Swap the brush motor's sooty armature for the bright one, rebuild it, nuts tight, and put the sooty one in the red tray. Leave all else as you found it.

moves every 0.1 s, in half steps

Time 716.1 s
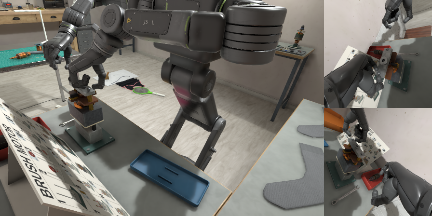C531 R411570425495595470484470406033t515513609i515580610m507543574r490540566l478539559e418511537 L449568383501600499600499501008t517469606i518437608m507456574r490459565l478461559e540514342

L504498499500394500500
L504496499500388500500
L504498499498386500500e418500543
L506498499498384500500
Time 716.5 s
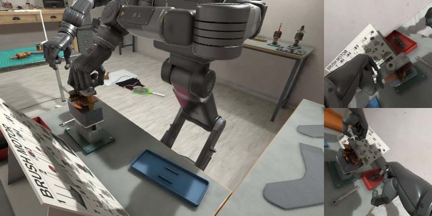C531 R411570425495595470484470406033t515513609i515580610m507543574r490540566l478539559e418511537 L449568383500600500567500574008t517469606i518437608m507456574r490460566l479461559e528514348

L506498501498386498500e411494563
L507498503500386498500e417460566
L507498503500386498500e423430575
L506496501500384498500e433444573
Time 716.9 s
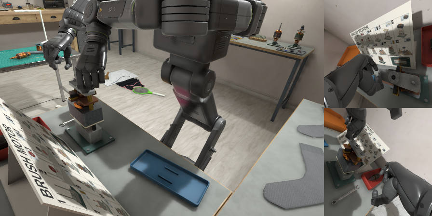C531 R411570425495595470484470406033t515513609i515580610m507543574r490540566l478539559e418511537 L450568384501600501498499600008t517469606i518437608m507456574r490460566l479461559e512508360

L505494503500386500500
L505498503500386500500e452512556
L505500503500388500500e456504556
L502500502500414500500e470490543
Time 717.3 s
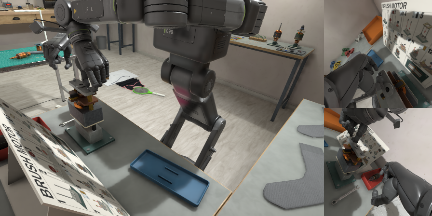C531 R411570425495595470484469406033t515513609i515580610m507543574r490540566l478539559e418511537 L450568384500600501430500571008t517469606i518437608m507456574r490460566l479461559e503507371

L502504502500456500500
L502504500500486500500
L504502499
hold
hold
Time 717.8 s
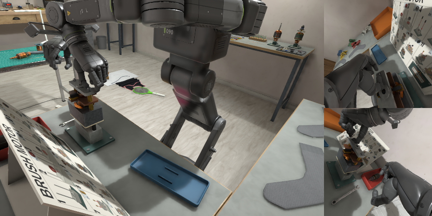C531 R411570425495595470484470406033t515513609i515580610m507543574r490540566l478539559e418511537 L450569384500600501422500562008t517469606i518437608m507456574r490460566l479461559e501506374

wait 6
L502498500
L500498500
L500500502
hold
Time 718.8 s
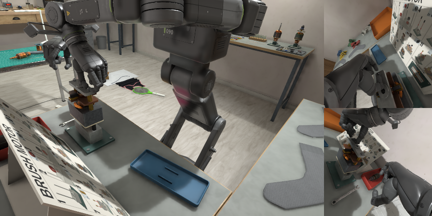C531 R411570425495595470484470406033t515513609i515580610m507543574r490540566l478539559e418511537 L450569384500600501422500562008t517469606i518437608m507456574r490460566l479461559e501507374

hold
hold
Lt500497501i500503500
Lt500495500i500505500
Li500505500
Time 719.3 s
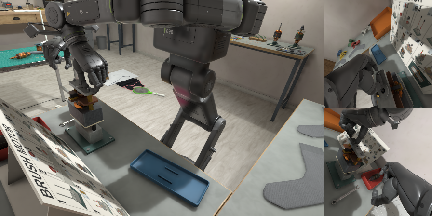C531 R411570425495595470484470406033t515513609i515580610m507543574r490540566l478539559e418511537 L449569385500600501422500562004t517467607i518439608m507456574r490460566l479461559e501507374

Li500505500
Lt501503500i501505500
Li501505500
Lt500500499i500502499
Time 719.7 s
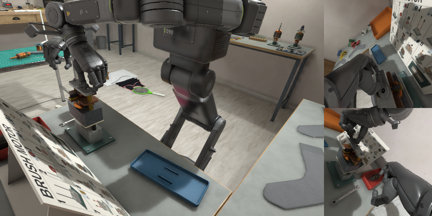C531 R411570425495595470484470406033t515513609i515580610m507543574r490540566l478539559e418511537 L449569385500600501422500562002t518467607i519444609m507456574r490460566l479461559e501507374

L502498500t500495498i500503497m500500498r500500498l500500499
Lt500492497i501506496m500500497r500500497l500500497
Lt501493497i502506496m500500497
Lt501493497i502508496m500500497r500500497
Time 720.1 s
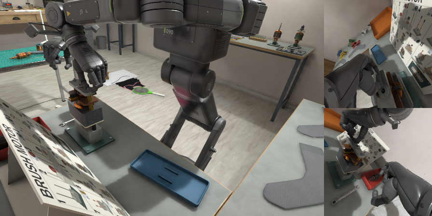C531 R411570425495595470484470406033t515513609i515580610m507543574r490540566l478539559e418511537 L449569385500600501422500562000t518465606i519445608m507456572r490460564l479461557e501507374

Lt501493497m500500497r500500497l501499498
Lm500500497l501499498
Lm500500497r500500497l501499498
L502498500500508500500m500500497l500500498
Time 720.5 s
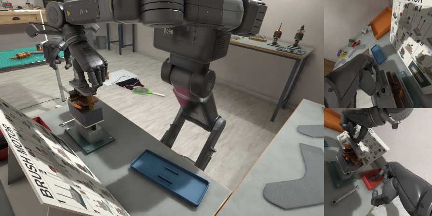C531 R411570425495595470484469406033t515513609i515580610m507543574r490540566l478539559e418511537 L450569385500600501422500562000t518465606i520445608m507456568r490460561l479460554e501507374

L502498498500542500500m500500497r500499497l500500498e508500487
L501500496500582500500e521508466
L501500496500606500500i500509495m500500497r500499498l500499498
L501498496500614500500e541474453
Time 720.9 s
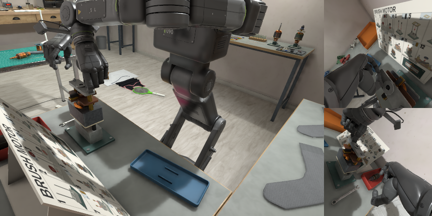C531 R411570425495595470484469406033t515513609i515580610m507543574r490540566l478539559e418511537 L450569384501600500456500590000t518465606i520445608m507456565r490459558l479460552e505507369

L501498496500614500500e547456454
L502500498500612500500m500499499r500499499l500499499
L500500498500612500500
L500498500500612500500
